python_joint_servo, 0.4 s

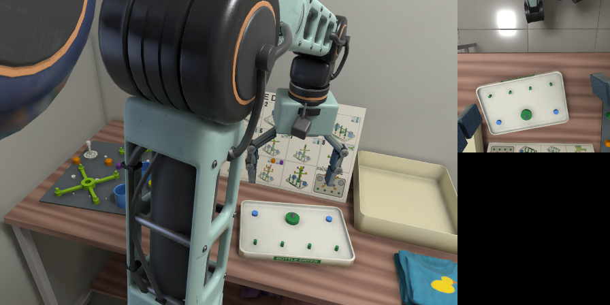R joints 16 0 -12 108 0 72 -28, 363 -180 317, 0 0 -100, 0 100 0, 138. Torso joints 340. Base. Camera -169 -34 747, 82 -3 -57, -1 -100 5
arm.servo_j([0.281, 0.006, -0.213, 1.885, 0.002, 1.250, -0.494])
arm.gripper.move(0.138)
torso.move(0.340)
base.move(0.000, 0.000, 0.000)

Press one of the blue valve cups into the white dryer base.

arm.servo_j([0.280, 0.008, -0.212, 1.884, 0.001, 1.250, -0.492])
base.move(0.050, 0.039, -0.069)
